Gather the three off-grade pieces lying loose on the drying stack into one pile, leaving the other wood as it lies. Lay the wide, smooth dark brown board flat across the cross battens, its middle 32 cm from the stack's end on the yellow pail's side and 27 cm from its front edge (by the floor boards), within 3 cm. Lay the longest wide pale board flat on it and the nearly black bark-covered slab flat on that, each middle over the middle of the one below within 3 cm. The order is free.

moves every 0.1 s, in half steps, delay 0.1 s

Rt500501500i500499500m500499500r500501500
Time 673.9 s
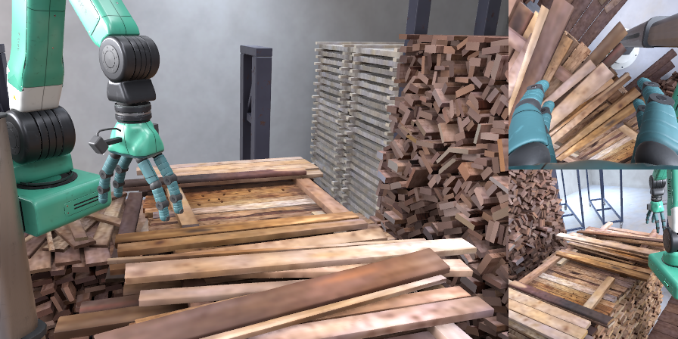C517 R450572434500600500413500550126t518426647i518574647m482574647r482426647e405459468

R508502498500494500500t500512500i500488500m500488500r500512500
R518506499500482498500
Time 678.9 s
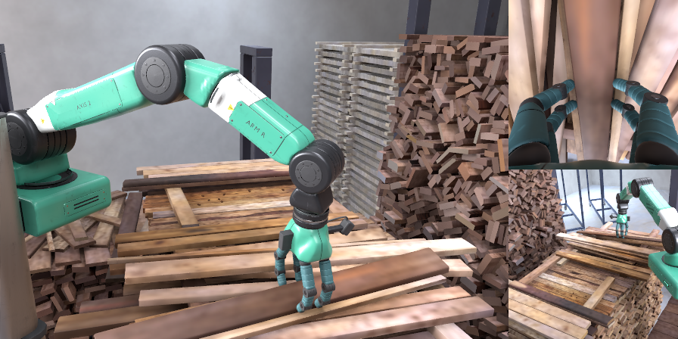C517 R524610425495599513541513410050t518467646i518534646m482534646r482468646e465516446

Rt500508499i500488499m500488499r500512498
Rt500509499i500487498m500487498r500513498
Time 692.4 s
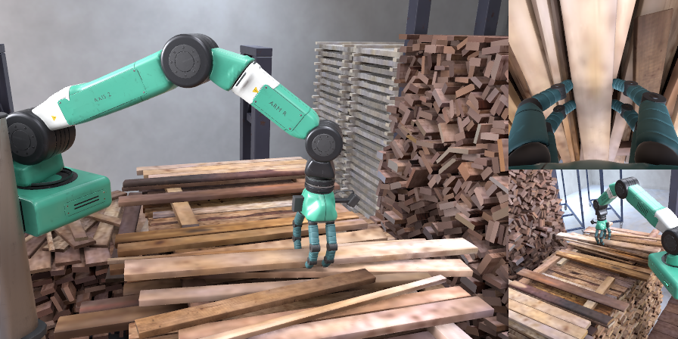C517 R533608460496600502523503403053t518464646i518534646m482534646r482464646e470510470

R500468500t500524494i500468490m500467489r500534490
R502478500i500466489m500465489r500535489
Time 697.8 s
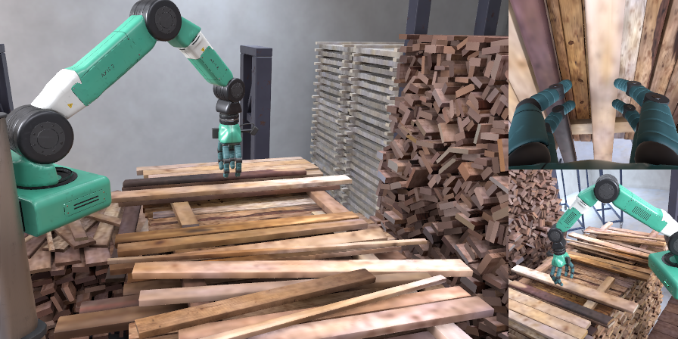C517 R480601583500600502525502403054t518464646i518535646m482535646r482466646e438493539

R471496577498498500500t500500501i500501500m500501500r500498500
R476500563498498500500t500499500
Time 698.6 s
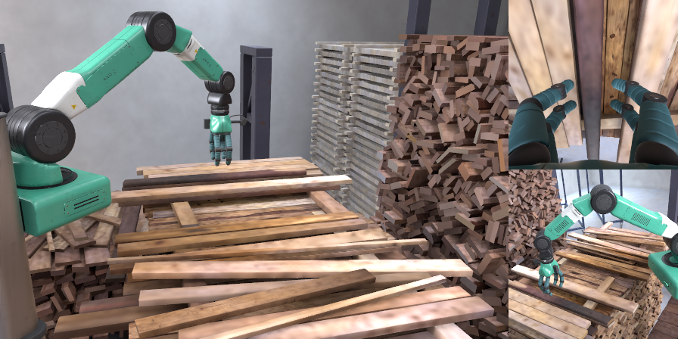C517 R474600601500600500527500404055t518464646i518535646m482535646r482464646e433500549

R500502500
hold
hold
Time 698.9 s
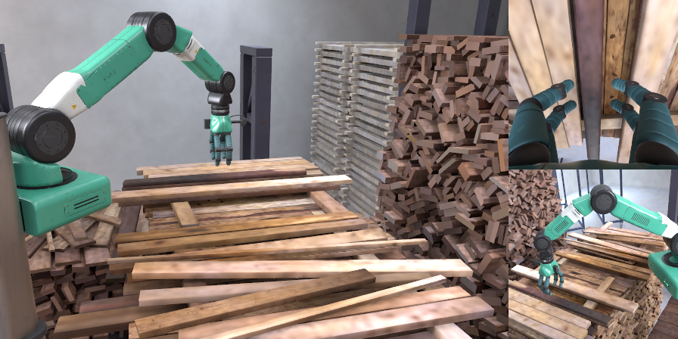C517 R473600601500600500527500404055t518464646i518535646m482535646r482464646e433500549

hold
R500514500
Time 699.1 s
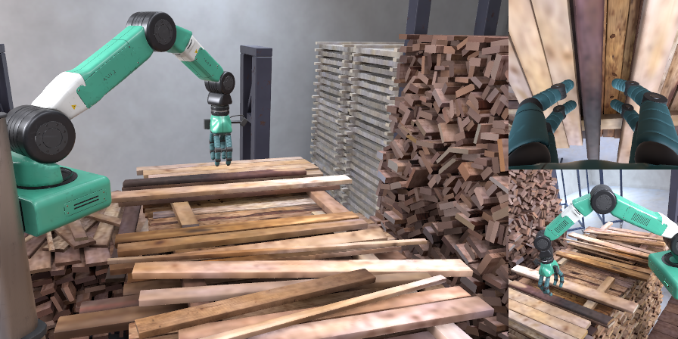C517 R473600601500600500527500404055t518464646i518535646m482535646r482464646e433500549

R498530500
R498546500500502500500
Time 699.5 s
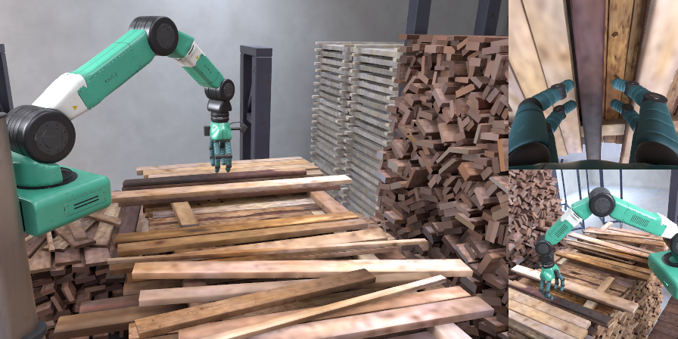C517 R473610601500600500526500403055t518464646i518536646m482535646r482464646e435504551

R500530500
R500520500
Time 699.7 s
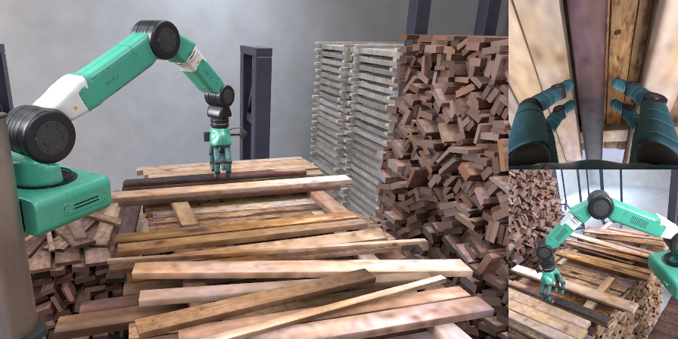C517 R473612601500600500526500403055t518464646i518536646m482535646r482464646e435505552

R502514500
R502508496
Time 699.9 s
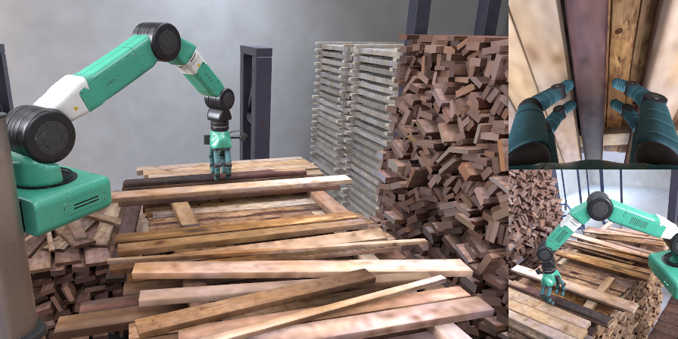C517 R473614601500600500526500403055t518464646i518536646m482535646r482464646e436506553

R502504490
R503502484
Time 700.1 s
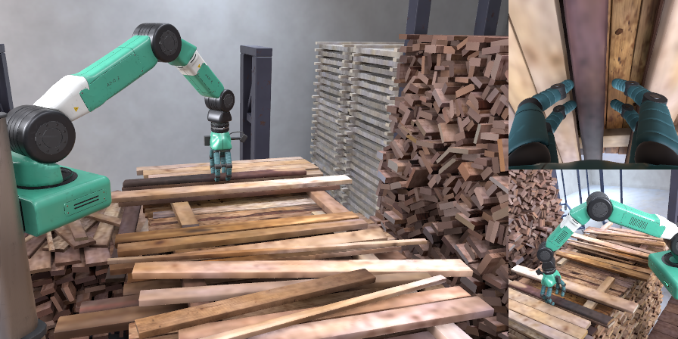C517 R473614600500600500526500403056t518464646i518536646m482535646r482463646e436506552

R502502486
R502504498r500501500
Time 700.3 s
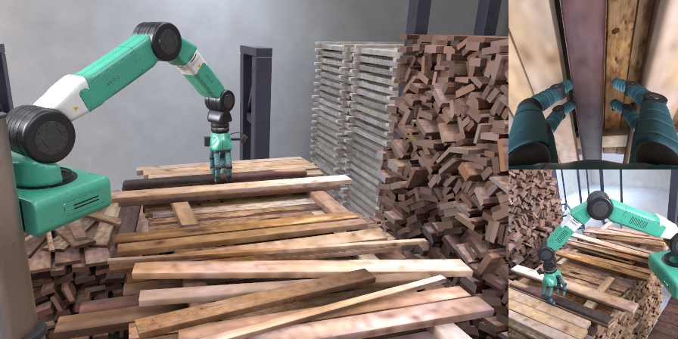C517 R474614599500600500526500403056t518463646i518536646m482535646r482463646e436505551

R498506510
R498510510
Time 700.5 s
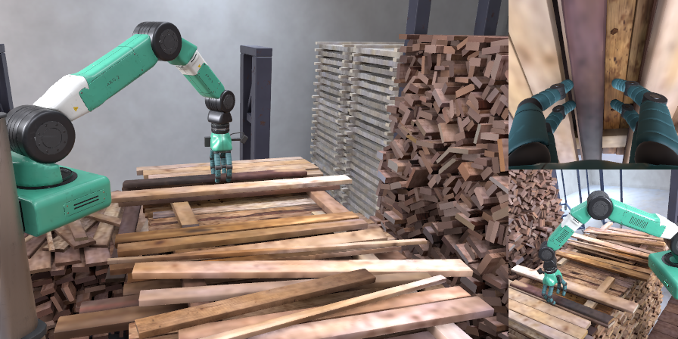C517 R473615600500600500526500403055t518464646i518536646m482535646r482464646e436506552

R500510506
hold
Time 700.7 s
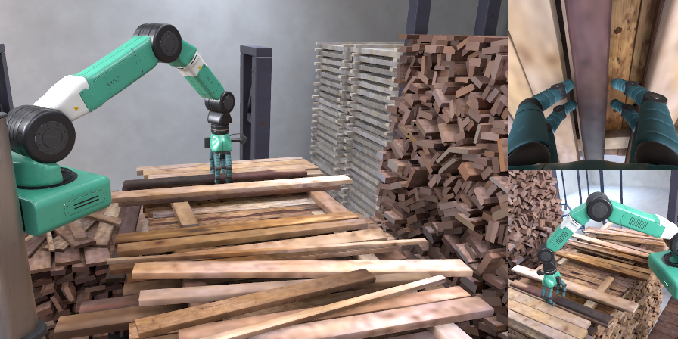C517 R473615600500600500526500403054t518465646i518536646m482535646r482465646e436507552

Rr500499501
Rt500499501
Rt500511501i500488501m500488501r500511501
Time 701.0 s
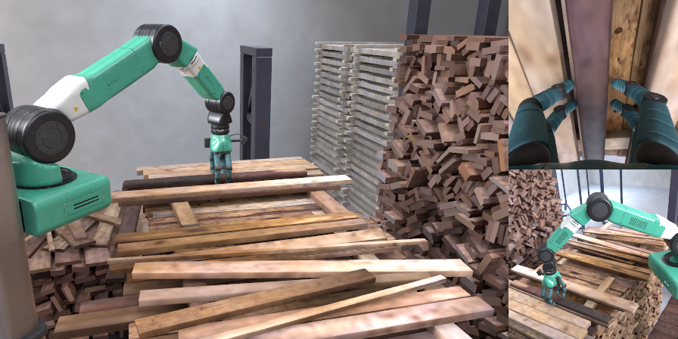C517 R473615600500600501526501403054t518465646i518536646m482535646r482466646e436507552

Ri500488500m500488500
Rt500512500i500488500m500488500r500512500
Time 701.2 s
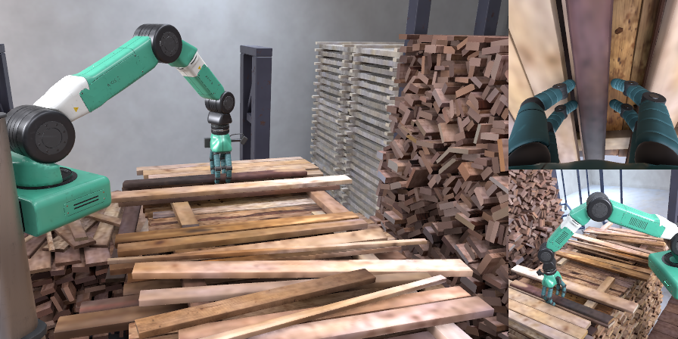C517 R473615601500600501526501403044t518469648i518530647m482530647r482469647e436507552

Rt500506498i500494498m500494498r500508498
Rt500516494i500478492m500478492r500523492
Rt500526489i500465485m500465485r500536485
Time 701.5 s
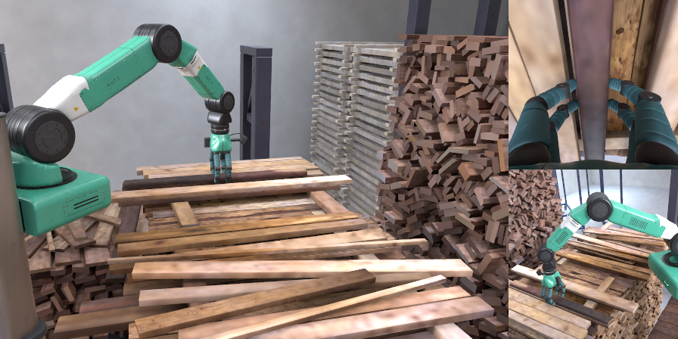C517 R473615601500600501526501403044t518469648i518530647m482529647r482469647e436507552

R500506496t500529488i500463483m500463483r500538483
Ri500464484m500464484r500537485
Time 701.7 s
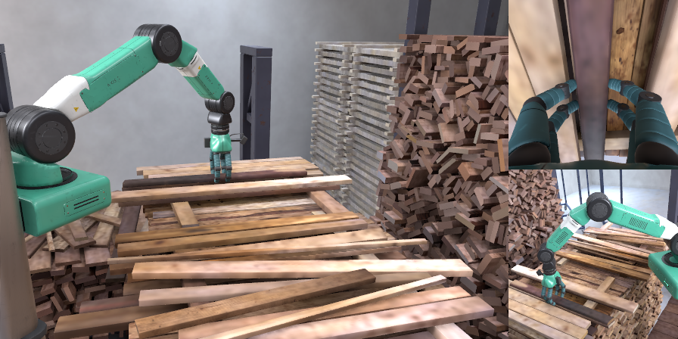C517 R473615601500600501526501403042t518471646i518529646m482528646r482471646e436507553

hold
Rt500527490
hold
R500502496
R500500496
R500498496
hold
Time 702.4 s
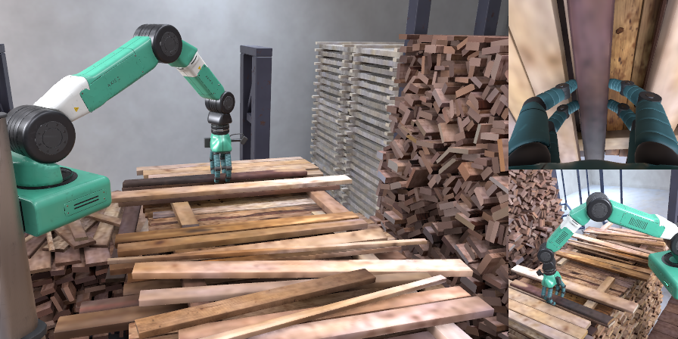C517 R473615600500600501526501403042t518471646i518529646m482528646r482471646e436507552

R500496498
hold
R500494500
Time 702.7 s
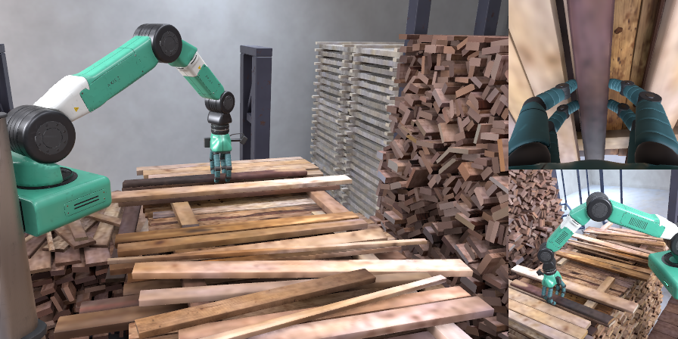C517 R473615600500600500526500403042t518471646i518529646m482528646r482471646e436507552

R500492500
R500484500
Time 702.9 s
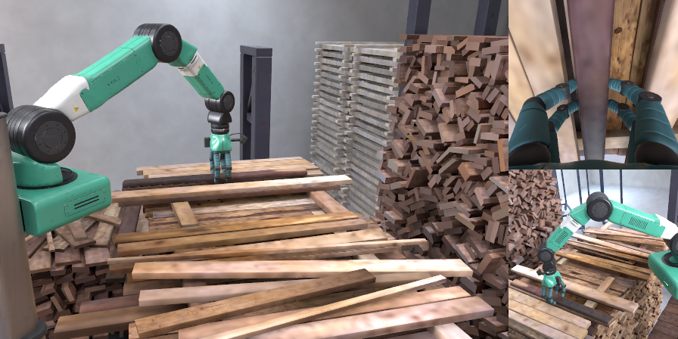C517 R473614600500600500526500403042t518471646i518529646m482528646r482471646e436507552

R500472500
R500466500
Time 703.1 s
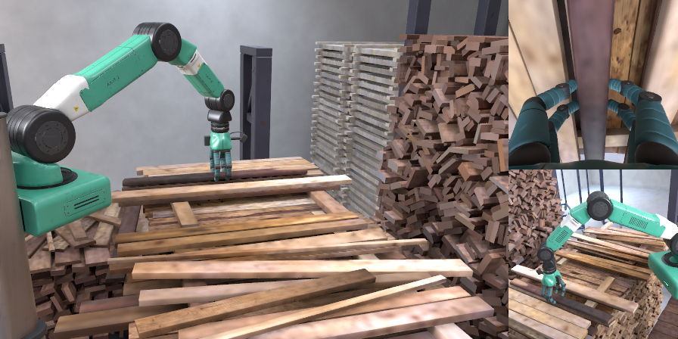C517 R473612600500600500526500403042t518471646i518529646m482528646r482471646e436505552

R500466500
R500476500
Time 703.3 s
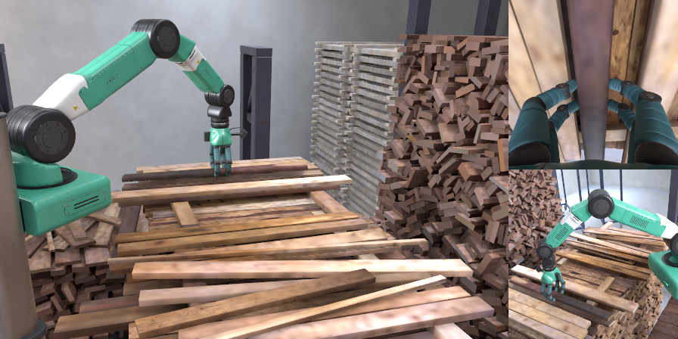C517 R473608600500600500526500403042t518471646i518529646m482528646r482471646e435503551

hold
hold
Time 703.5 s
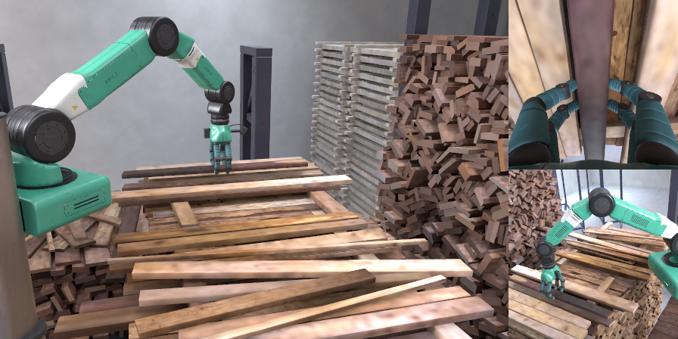C517 R473607600500600500526500403042t518471646i518529646m482528646r482471646e435502550

hold
R509498484
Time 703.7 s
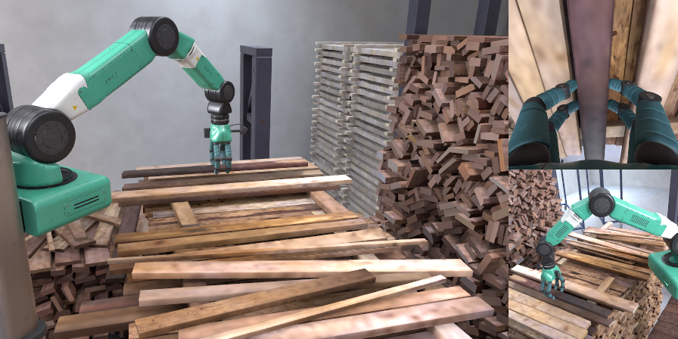C517 R473607600500600500526500403042t518471646i518529646m482528646r482471646e435503550

R517498467502500502500
R530496445504500502500
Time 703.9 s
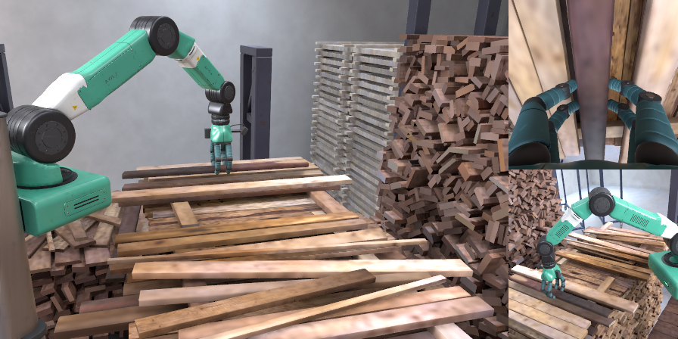C517 R476607596499600501526501403042t518471646i518529646m482528646r482471646e436501548

R538496429506500502500
R543494419506498500500
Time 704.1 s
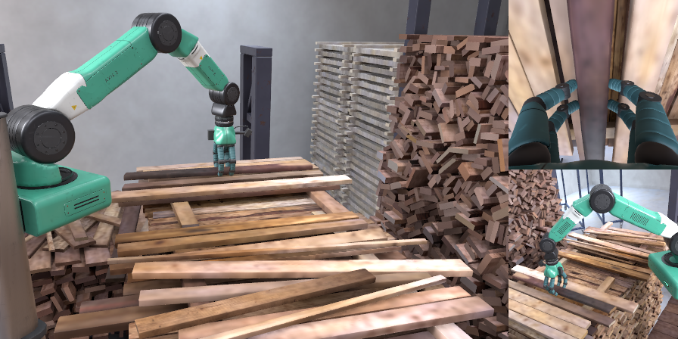C517 R480607588499600503526504403042t518471646i518529646m482528646r482471646e439499544

R543496419504498500500
R536502433504500502500
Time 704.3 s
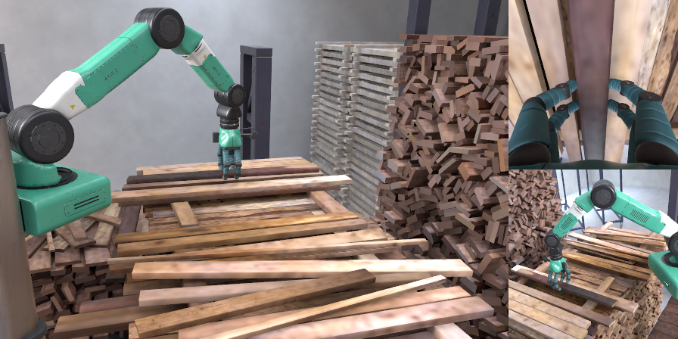C517 R485607579498600505527505404042t518471646i518529646m482528646r482471646e442496539

R526512451
R515518470
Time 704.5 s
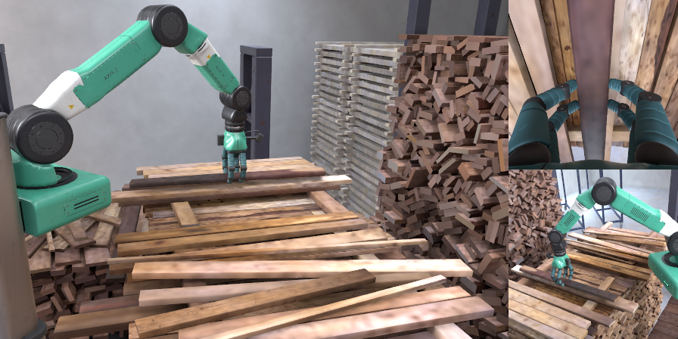C517 R487608576498600506526506404042t518471646i518529646m482528646r482471646e444496535

R506520486
R502516496
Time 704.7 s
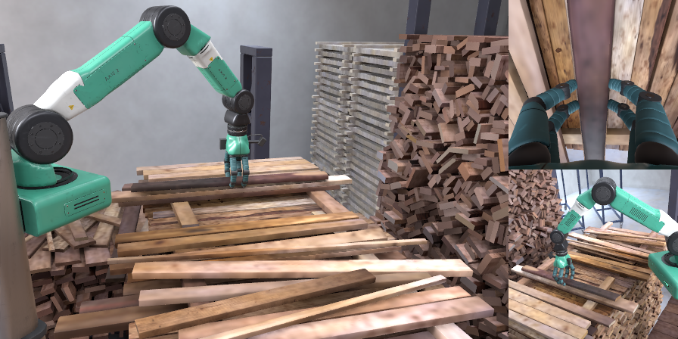C517 R488611574498600506526506404042t518471646i518529646m482528646r482471646e445497535

R500512500
hold
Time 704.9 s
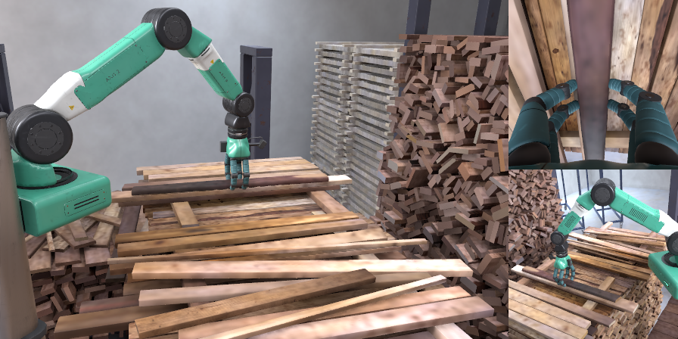C517 R488612574498600506526506404042t518471646i518529646m482528646r482471646e446498535

hold
R500504500t500514496i500480494m500480494r500520495
Rt500499500i500499500m500499500r500501500
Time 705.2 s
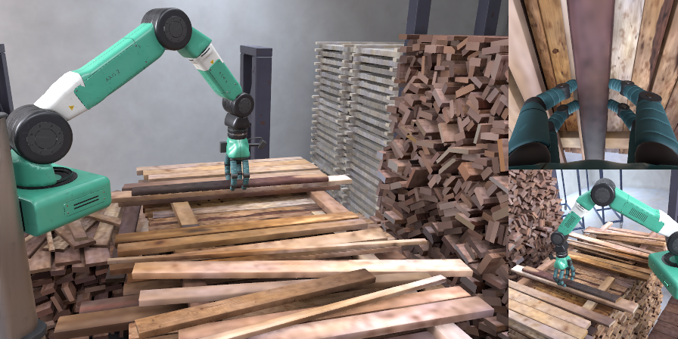C517 R488611574498600506526506404043t518470646i518529646m482529646r482471646e446498535

Rt500498500i500502500m500502500r500498500
Rt500496500i500503500m500503500r500496500
Rt500498500
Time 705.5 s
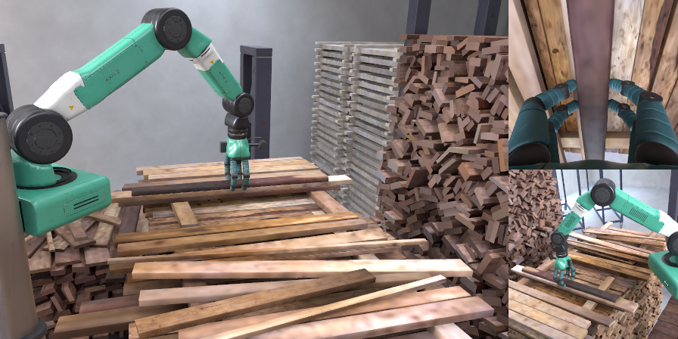C517 R488612574498600506526506404046t518468646i518531646m482531646r482469646e446498535

hold
Ri500501500m500501500
